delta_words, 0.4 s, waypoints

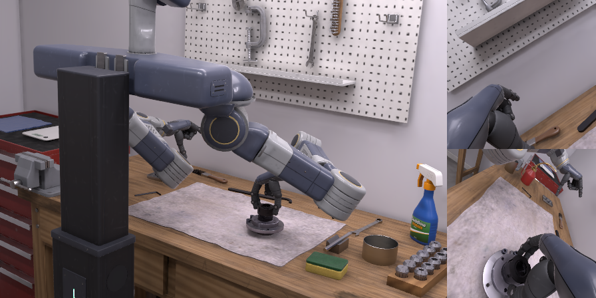R 153 597 1598, 1 100 -1, -69 1 72, 53, tips 15 13 124, 24 81 125, 6 81 125, -10 40 66, -22 39 60. L -80 516 1979, 52 78 33, -55 61 -57, 69, tips 15 10 123, 15 -104 124, 6 -43 75, -10 -41 67, -21 -39 59. Base. Camera 677, 1 26 97, 100 -4 0

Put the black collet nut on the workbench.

R left 2 away 1 cw 45 open 1t500499500i500500500m500500500r500500500l500500500 L right 0 open 1t500500500i500500500m500500500l500500500 B500500500
